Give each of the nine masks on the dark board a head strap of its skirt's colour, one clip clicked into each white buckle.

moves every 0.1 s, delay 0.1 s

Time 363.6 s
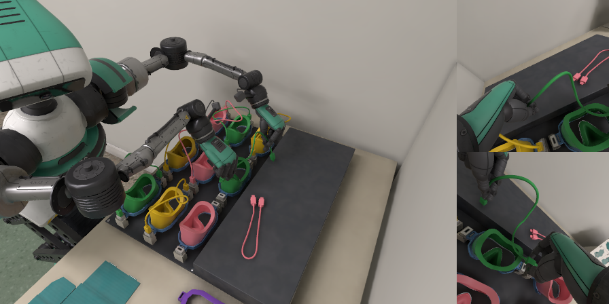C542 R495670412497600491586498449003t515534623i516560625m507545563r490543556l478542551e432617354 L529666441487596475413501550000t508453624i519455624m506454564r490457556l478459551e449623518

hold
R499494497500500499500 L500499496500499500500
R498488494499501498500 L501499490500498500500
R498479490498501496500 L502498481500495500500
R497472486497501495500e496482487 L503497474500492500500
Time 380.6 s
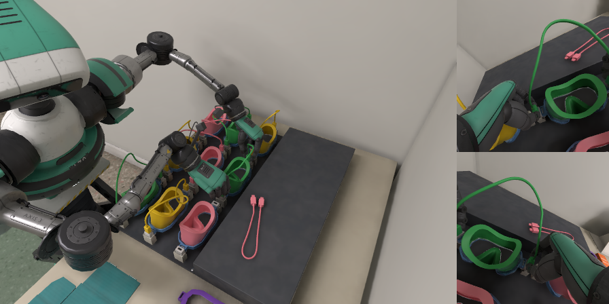C542 R493683408521597512583489445001t514536623i516559625m506545563r490543556l478542551e428639337 L516682447493597477409504542002t515465624i516441626m506455563r490457555l478458551e437622525

R501511500
R502506499
hold
hold
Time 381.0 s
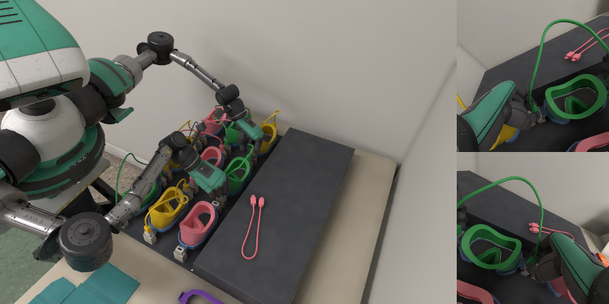C542 R493683408520597512583490446002t514535623i516559625m506545563r490543556l478542551e428640337 L516682447493597477409503542002t515465624i516441626m506455563r490457555l478458551e437622525

R501506500
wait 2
Rt502518493i503481492 L501505502t504466484i506533482m500500501r500500501
R501505500t501500500i500499500 L501504502t502481493i503519492m500502503r500503503l500500501
R501504500t500499500i500501500 L501502501t500500499i500500498m500500506r500504507l501501504
R500502499t500499500i500501500 L501501501t500507500i499493499m500501507r500502510l501502505
R500500500t500499500i500502500 L501500501t500508500i499493500r500500510l501502505
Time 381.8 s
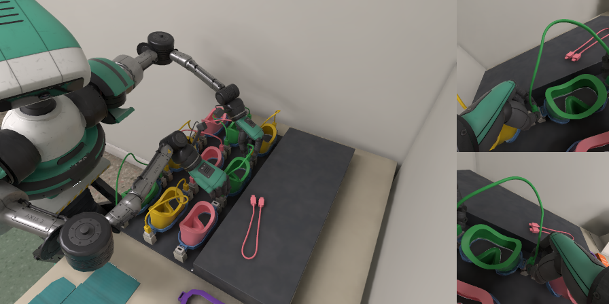C542 R493683408519597512583490445005t514533624i516561626m506545563r490543556l478542551e428640337 L516682447493597477409503542004t515467624i516440625m506456567r490460558l478459553e436622525

R500498500t500498500i500502500 L500498500i499493500m500500502l500501504
R500496500t501492500i500508499m500498503r500499502l500499503 L500493500t500503500i500498500m500500502r499499506l500501504
R500494499m500498505r500498506 L501486501t500500501m500500502r499499505l500501505
R499489498t501494501i500505500m500499508r500499505l501498506 L503475502t500499500m500500503l501501504
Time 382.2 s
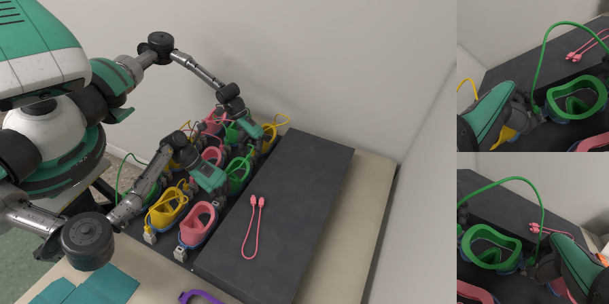C542 R493682408519598512583491445011t514529624i516566625m506544565r490542557l478541552e428639337 L516679447493597477409503541013t515473624i515433625m507457571r490460567l478461559e436622526

R498482497l500499503 L506463503t500499500r500500499l501500502
R497472496m500501506r500500502 L510453503m500500502l501500499
R497464495i499499500m500500502r500500502l500500502e501483494 L514449500500499499500
R497457494m500500502e502478494 L519452490502498499500r500500498l500500498
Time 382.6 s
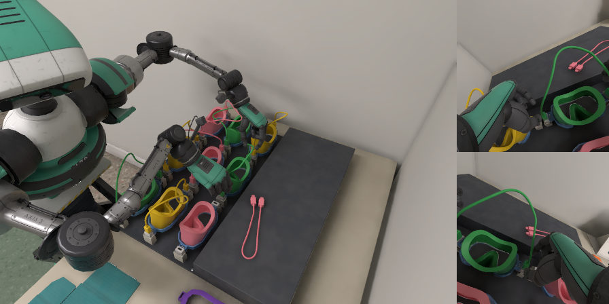C542 R492673406519597512583491445017t515524625i516570626m506543572r490541562l478540556e428635335 L519664448493597477409503541012t515472624i516434625m507457574r490459568l479461561e437621525

R497452492m500500501r500500502e501477493 L524459479503496499500
R497455487501499500500r500500502l500500502e498481489 L529471465506494498500r500500499
R497461479501498500500 L530482454507491497500
R496475468501497500500m500500501 L522495445509489497500e550498458
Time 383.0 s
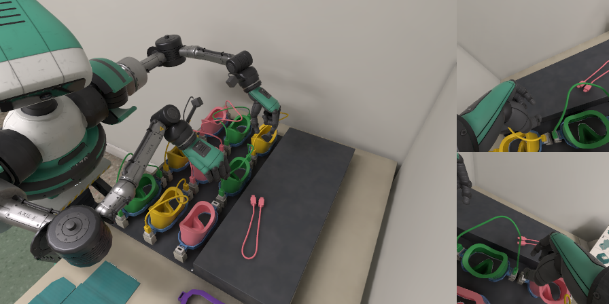C542 R491655402519597513583491446017t515524625i515569625m506543573r490541565l478540558e427627331 L529649439496598482407503536012t515472624i516434625m507457574r490460566l479461560e454622515

R496487458502496500500r500499501l501499501 L510505442509488497500
R496498450503496501500 L497514441510488497500
R496504445503495501500 L486523442511487498500
R496507443503495501500 L479530448510488498500e529502453
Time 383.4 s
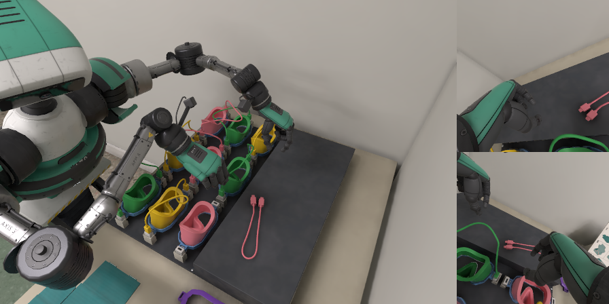C542 R490651386517597516586493450017t515524625i515569625m506543574r490540566l479539560e418629315 L532652417500600494402502520012t515472624i516434625m507457574r490460566l479461560e470622497

R496507444503495501500e462509459 L475535455509489499500
R496507449503495502500e464506466 L473538466508490499500
R497504457502496501500e468503474 L473537474507492500500
R498505468501497501500 L479531484505494500500
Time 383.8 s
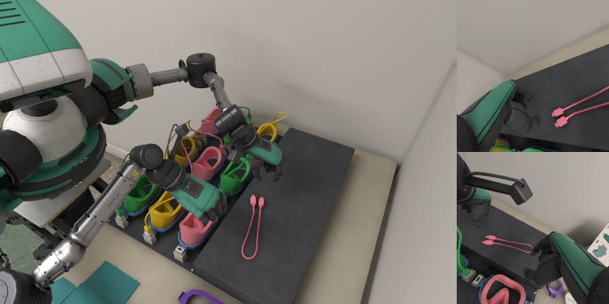C542 R488654364514597522590497456017t515524625i515569625m506543574r490540566l479539560e404632300 L522666401502600506400501505012t515472624i516434625m507457574r490460566l479461560e478624481

R499502480501498500500 L486521490503496500500
R500502491 L493510496
R500500497 L497504499
hold
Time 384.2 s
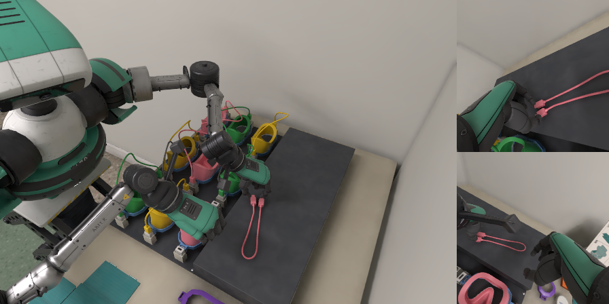C542 R488655357513596523591498458017t515524625i515569625m506543574r490540566l479539560e399633298 L517673397501599510400501500012t515472624i516434625m507457574r490460566l479461560e479626477

hold
hold
L500496500
L500493500
L500491500
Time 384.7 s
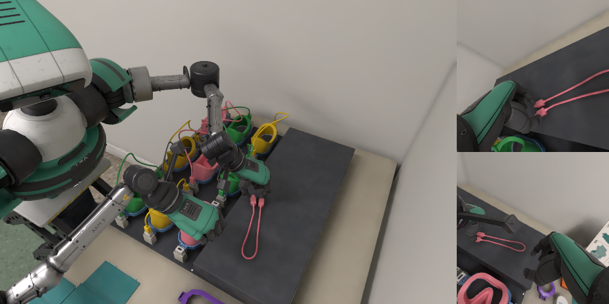C542 R488655357513596523591498458017t515524625i515569625m506543574r490540566l479539560e399633298 L517672397501599510400501500012t515472624i516434625m507457574r490460566l479461560e479626477

L500493500
L500495500
hold
hold
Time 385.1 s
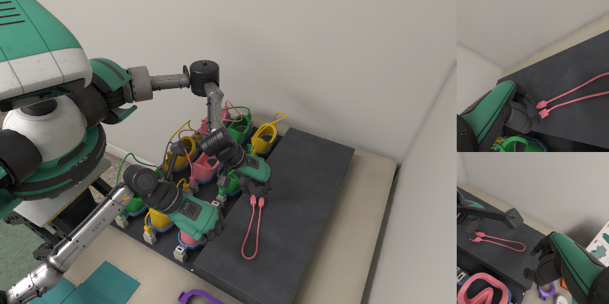C542 R488655357513596523591498458017t515524625i515569625m506543574r490540566l479539560e399633298 L518670397501599510400501500012t515472624i516434625m507457574r490460566l479461560e479625477

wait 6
L499502500
R499500501 L499505500
R499500501500500501500 L498508500
R499501501 L498508500
hold
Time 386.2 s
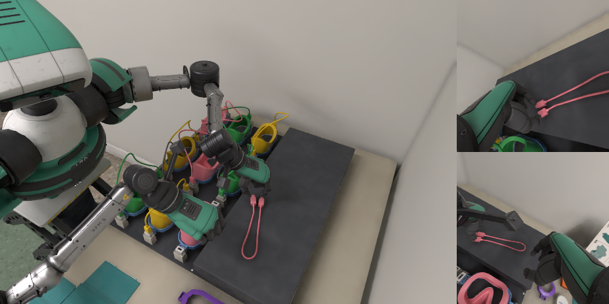C542 R488655357512597523591498458017t515524625i515569625m506543574r490540566l479539560e400633298 L517672397501599510400501500012t515472624i516434625m507457574r490460566l479461560e479626477

R499500500
hold
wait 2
L498502497
L496505492
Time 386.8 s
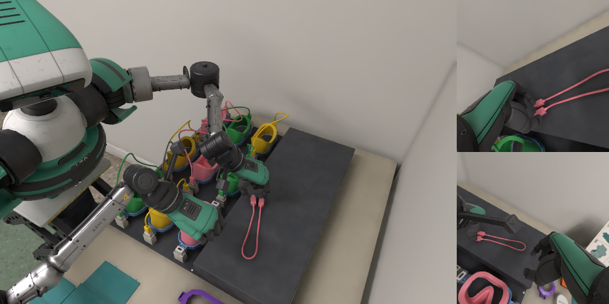C542 R487655357512597523591498458017t515524625i515569625m506543574r490540566l479539560e400633298 L517673397501599510400501500012t515472624i516434625m507457574r490460566l479461560e479627477

L494508488
L493509487
L494509490
L497509495
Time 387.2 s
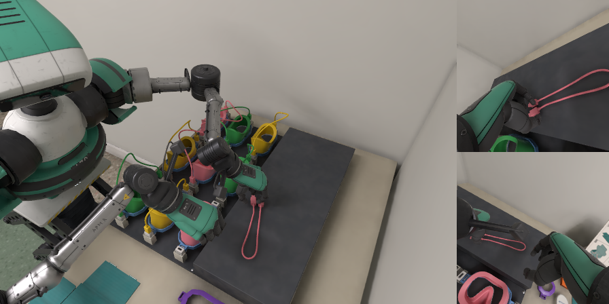C542 R487655357512597523591498458017t515524625i515569625m506543574r490540566l479539560e400633298 L515676392501599510400501500012t515472624i516434625m507457574r490460566l479461560e480628473

L499508498
L501507499
L504504500
L508501501
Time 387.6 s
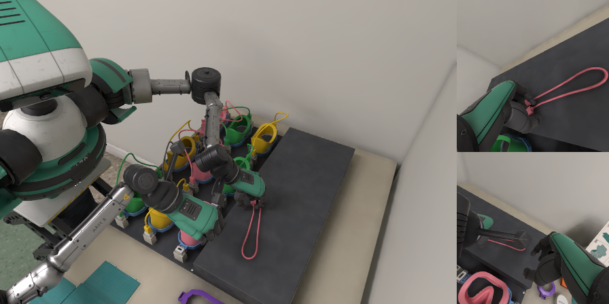C542 R487655357512597523591498458017t515524625i515569625m506543574r490540566l479539560e400633298 L515679391501599510400501500012t515472624i516434625m507457574r490460566l479461560e480630472

L510500502
L509500503
L504500506
L501500509
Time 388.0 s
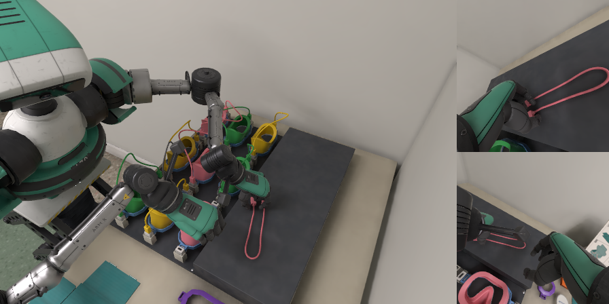C542 R487655357512597523591498458017t515524625i515569625m506543574r490540566l479539560e400633298 L518679392501599510400501500012t515473624i516434625m507457574r490460566l479461560e480630473

L498500511
L498500511
L498501509
L498502506
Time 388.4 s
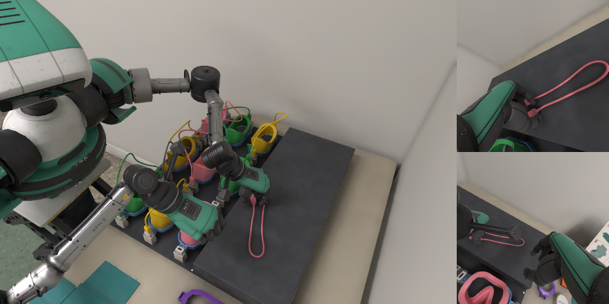C542 R487655357512597523591498458017t515524625i515569625m506543574r490540566l479539560e400633298 L518679396501600510400501500012t515472624i516434625m507457574r490460566l479461560e479630477

Li499501501
hold
hold
L499502501500500501500t500496500i501504499
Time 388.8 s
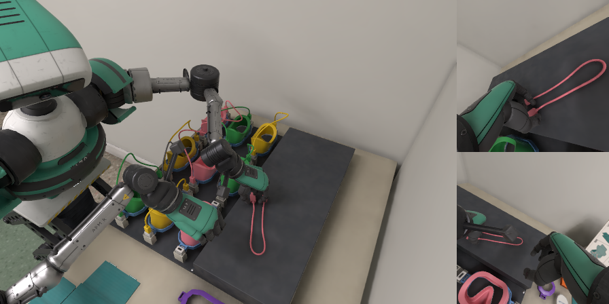C542 R487655357512597523591498458017t515524625i515569625m506543574r490540566l479539560e400633298 L517679397501600510400501500011t515472624i515434626m507457574r490460566l479461560e478630477

Lt500491498i501509497m500500497r500500497l500500498
Lt500492498l501500497
L500501500t500497499i500503499m500500497r500500497
L500499500500499500500t500503501i500496502m500500497r500500497l501500497e501496498
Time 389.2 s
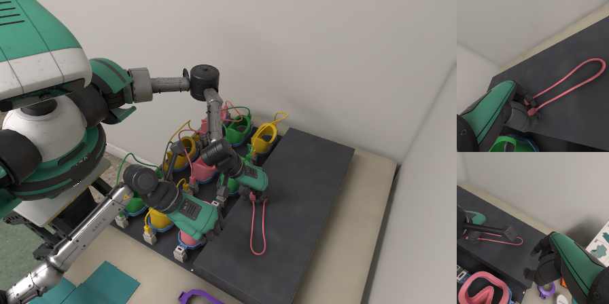C542 R487655357512597523591498458017t515524625i515569625m506543574r490540566l479539560e400633298 L517680397500600510400500501003t515467623i516441624m507457572r490460564l479461558e478630478

L500497501i499494502m500500498r500499498l500499499
L500496505500497500500t500505501m499500500r500499500l500499500
L500498508500495500500t500503500i499496500m499500505r500499503l500500503
L500501507500495500500t500502500r500500502l500501504
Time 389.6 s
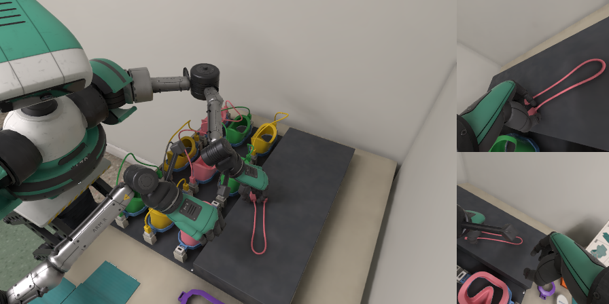C542 R487655357512597523591498458017t515524625i515569625m506543574r490540566l479539560e400633298 L517679398500600510400500498009t515470624i515436625m506457570r490459562l479460556e478629478

L500504504m500500502r500500502l500501502
Lm500500501r500500502l500500501
hold
Lr500501501
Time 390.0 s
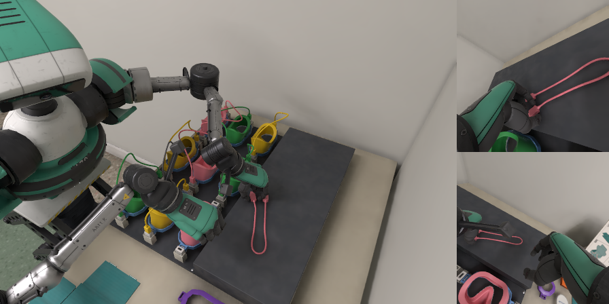C542 R487655357512597523591498458017t515524625i515569625m506543574r490540566l479539560e400633298 L517680400500600509400500494011t515472624i515435625m506457574r490460566l479461559e478629478

hold
Li500500501
Lt500496500i500503500
Li500504500
Lt500496500i500505500
Lt500496500
Li501506500
